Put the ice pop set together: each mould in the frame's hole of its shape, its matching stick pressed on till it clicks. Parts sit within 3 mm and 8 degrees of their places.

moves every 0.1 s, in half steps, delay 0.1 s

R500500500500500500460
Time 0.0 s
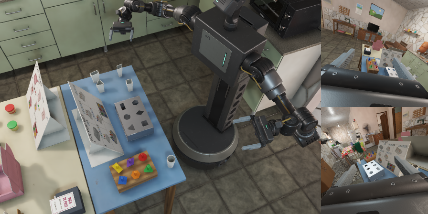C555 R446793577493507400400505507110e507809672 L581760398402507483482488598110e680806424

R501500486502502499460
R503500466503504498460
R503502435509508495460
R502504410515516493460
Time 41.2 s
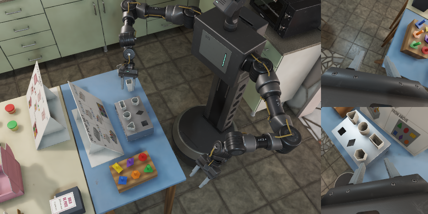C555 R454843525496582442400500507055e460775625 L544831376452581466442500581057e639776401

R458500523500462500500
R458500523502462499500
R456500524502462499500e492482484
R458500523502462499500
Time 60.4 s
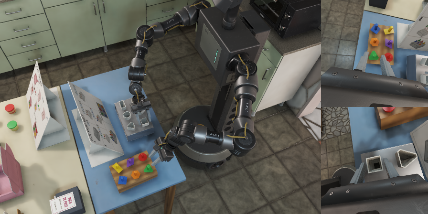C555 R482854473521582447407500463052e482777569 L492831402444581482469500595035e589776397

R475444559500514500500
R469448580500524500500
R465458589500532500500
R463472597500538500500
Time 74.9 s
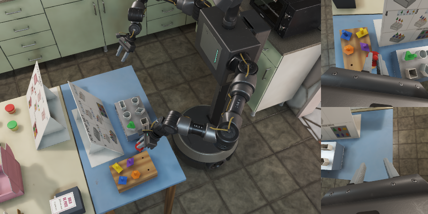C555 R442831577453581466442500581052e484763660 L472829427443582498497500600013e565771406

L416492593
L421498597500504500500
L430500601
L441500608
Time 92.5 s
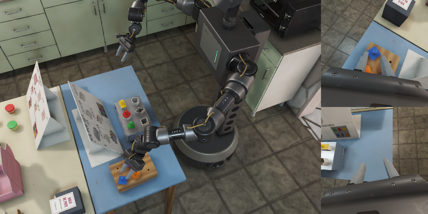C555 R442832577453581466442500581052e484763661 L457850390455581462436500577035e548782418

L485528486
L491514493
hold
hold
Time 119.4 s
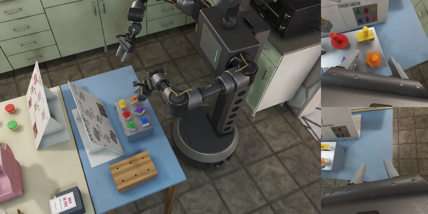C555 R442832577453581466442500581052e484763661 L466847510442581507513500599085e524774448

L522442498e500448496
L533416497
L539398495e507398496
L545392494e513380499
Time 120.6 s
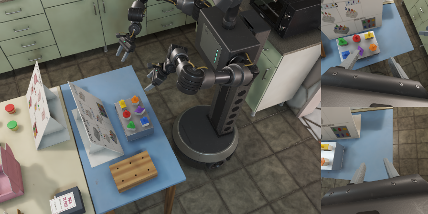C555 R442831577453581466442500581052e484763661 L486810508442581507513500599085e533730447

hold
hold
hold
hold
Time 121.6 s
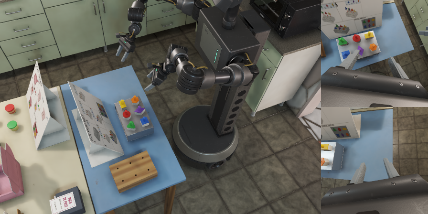C555 R442831577453581466442500581052e484763661 L486810508442581507513500599085e533730447

done
